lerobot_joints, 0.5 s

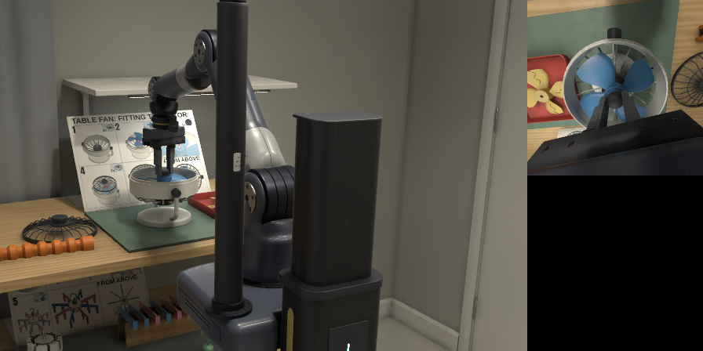R joints -3 46 59 0 75 -11, 617 32 995, 0 0 -100, -25 97 0, 26. Torso joints 508. Base. Camera -1063 634 1416, 85 -46 -24, -47 -88 3
{"j1.pos": -3.2, "j2.pos": 46.2, "j3.pos": 59.2, "j4.pos": 0.2, "j5.pos": 74.7, "j6.pos": -11.3, "grip.pos": 24, "t1.pos": 508.4, "forward.pos": 0.0, "left.pos": 0.0, "turn_left.pos": 0.0}

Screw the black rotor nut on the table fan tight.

{"j1.pos": -3.1, "j2.pos": 46.5, "j3.pos": 59.0, "j4.pos": 0.3, "j5.pos": 74.6, "j6.pos": 50.3, "grip.pos": 0, "t1.pos": 508.3, "forward.pos": 0.0, "left.pos": 0.0, "turn_left.pos": 0.0}
